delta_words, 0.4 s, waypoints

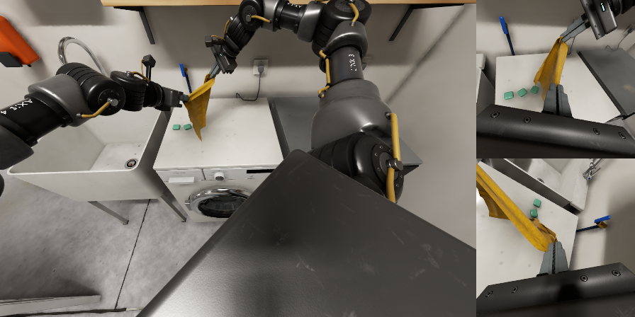R -109 313 702, -58 78 25, -43 -55 71, 2. L -197 317 529, 36 53 77, 91 0 -42, 2. Camera 585, 0 79 62, 100 0 0

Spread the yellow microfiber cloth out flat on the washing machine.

R up 3 away 3 tipaway 1 cw 1 close 2 L left 2 up 3 away 1 tipaway 0 close 2
